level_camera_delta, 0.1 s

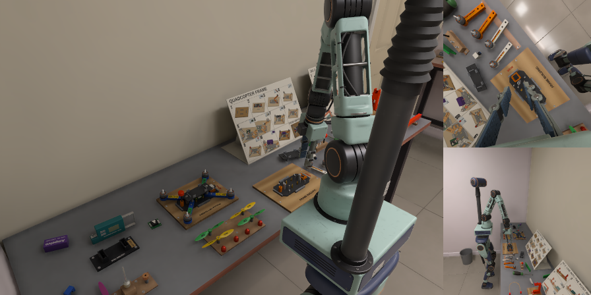R 315 702 1053, -1 99 17, 25 17 -95, 35. Base. Camera 833, -1 53 85, 100 1 0

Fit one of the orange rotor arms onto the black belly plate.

R547497529508532503500 B500500500
